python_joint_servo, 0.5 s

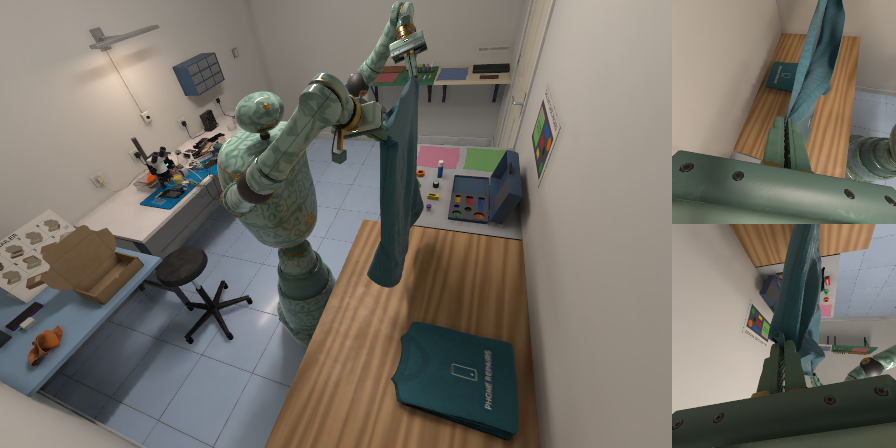R joints 132 31 -80 41 -94 120 80, 536 -213 1537, 30 68 -67, -94 13 -30, 4. L joints 122 26 -49 43 151 -134 -4, 538 206 1536, 32 -67 -67, -94 -12 -32, 3. Torso joints 418. Base. Camera 722 -871 1884, -35 66 -67, 93 35 -14
right.servo_j([2.296, 0.537, -1.393, 0.722, -1.637, 2.099, 1.396])
right.gripper.move(0.004)
left.servo_j([2.122, 0.459, -0.852, 0.747, 2.636, -2.346, -0.075])
left.gripper.move(0.003)
torso.move(0.418)
base.move(0.000, 0.000, 0.000)

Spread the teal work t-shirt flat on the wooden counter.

right.servo_j([2.324, 0.681, -1.350, 1.023, -1.721, 1.873, 1.580])
left.servo_j([2.083, 0.548, -0.810, 1.055, 2.362, -2.175, -0.113])
left.gripper.move(0.004)
